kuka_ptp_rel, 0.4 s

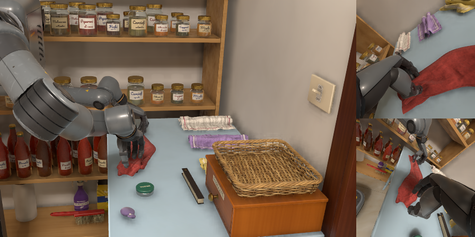R joints 40 67 -85 129 35 -26 16, 385 -49 66, 5 8 -100, 31 95 9, 36, tips 17 20 123, 26 73 125, 6 73 125, -15 73 121. L joints -22 25 -20 119 -11 -60 46, 430 274 19, 2 0 -100, -96 -28 -2, 26, tips 17 -26 124, 25 -68 125, 6 -68 124, -15 -69 121. Torso joints 689. Base. Camera 342 -1144 630, 17 92 -36, 99 -16 4

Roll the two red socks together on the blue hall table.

R: PTP_REL {A1 -0.88, A2 -4.68, A3 -0.59, A4 -3.88, A5 -1.45, A6 -0.10, A7 -0.64}
R: GRIP(29.9)
R: SET_thumb({thumb_x -0.1, thumb_y 3.8, thumb_z 0.1})
R: SET_index({index_x -0.2, index_y -2.7, index_z 0.0})
R: SET_middle({middle_x 0.0, middle_y -1.2, middle_z 0.8})
L: GRIP(25.3)
L: SET_thumb({thumb_x 1.0, thumb_y -0.4, thumb_z 0.6})
